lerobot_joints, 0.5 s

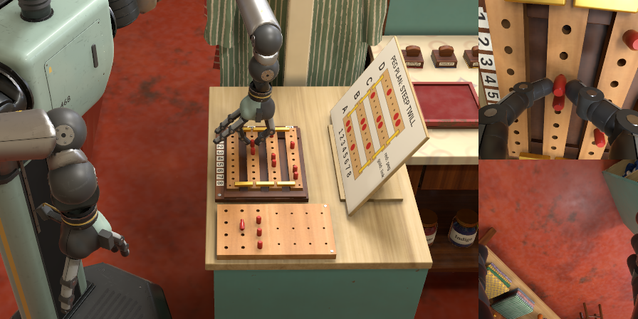R joints 158 59 -144 119 -85 30 45, 421 -382 282, 0 0 -100, 0 100 0, 126, tips 0 -75 145, 23 74 147, 0 74 147, -23 74 147. L joints 104 66 -122 118 -70 2 -13, 406 337 40, -8 -7 -99, 88 46 -10, 9, tips 0 15 144, 23 -93 136, 0 -12 147, -23 -97 134. Torso joints 775. Base. Camera 1007 -999 1300, -32 67 -67, 90 44 1
{"right_j1.pos": 157.9, "right_j2.pos": 59.4, "right_j3.pos": -143.9, "right_j4.pos": 118.6, "right_j5.pos": -84.7, "right_j6.pos": 29.7, "right_j7.pos": 45.2, "right_grip.pos": 100, "right_thumb_x.pos": 0.0, "right_thumb_y.pos": -75.4, "right_thumb_z.pos": 145.1, "right_index_x.pos": 23.0, "right_index_y.pos": 73.7, "right_index_z.pos": 146.7, "right_middle_x.pos": 0.0, "right_middle_y.pos": 73.7, "right_middle_z.pos": 146.7, "right_ring_x.pos": -23.0, "right_ring_y.pos": 73.7, "right_ring_z.pos": 146.7, "left_j1.pos": 104.3, "left_j2.pos": 65.9, "left_j3.pos": -122.1, "left_j4.pos": 118.2, "left_j5.pos": -70.3, "left_j6.pos": 2.0, "left_j7.pos": -12.6, "left_grip.pos": 7, "left_thumb_x.pos": 0.0, "left_thumb_y.pos": 14.9, "left_thumb_z.pos": 144.4, "left_index_x.pos": 23.0, "left_index_y.pos": -93.4, "left_index_z.pos": 136.4, "left_middle_x.pos": 0.0, "left_middle_y.pos": -11.8, "left_middle_z.pos": 146.9, "left_ring_x.pos": -23.0, "left_ring_y.pos": -97.3, "left_ring_z.pos": 133.9, "t1.pos": 774.8, "forward.pos": 0.0, "left.pos": 0.0, "turn_left.pos": 0.0}

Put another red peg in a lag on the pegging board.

{"right_j1.pos": 157.9, "right_j2.pos": 59.4, "right_j3.pos": -143.9, "right_j4.pos": 118.6, "right_j5.pos": -84.7, "right_j6.pos": 29.7, "right_j7.pos": 45.2, "right_grip.pos": 100, "right_thumb_x.pos": 0.0, "right_thumb_y.pos": -75.3, "right_thumb_z.pos": 145.1, "right_index_x.pos": 23.0, "right_index_y.pos": 73.6, "right_index_z.pos": 146.8, "right_middle_x.pos": 0.0, "right_middle_y.pos": 73.6, "right_middle_z.pos": 146.8, "right_ring_x.pos": -23.0, "right_ring_y.pos": 73.6, "right_ring_z.pos": 146.8, "left_j1.pos": 103.4, "left_j2.pos": 65.8, "left_j3.pos": -122.3, "left_j4.pos": 117.5, "left_j5.pos": -69.4, "left_j6.pos": 1.8, "left_j7.pos": -13.2, "left_grip.pos": 10, "left_thumb_x.pos": 0.0, "left_thumb_y.pos": 17.1, "left_thumb_z.pos": 144.8, "left_index_x.pos": 23.0, "left_index_y.pos": -93.1, "left_index_z.pos": 136.7, "left_middle_x.pos": 0.0, "left_middle_y.pos": -13.8, "left_middle_z.pos": 147.3, "left_ring_x.pos": -23.0, "left_ring_y.pos": -97.3, "left_ring_z.pos": 134.0, "t1.pos": 774.8, "forward.pos": 0.0, "left.pos": 0.0, "turn_left.pos": 0.0}
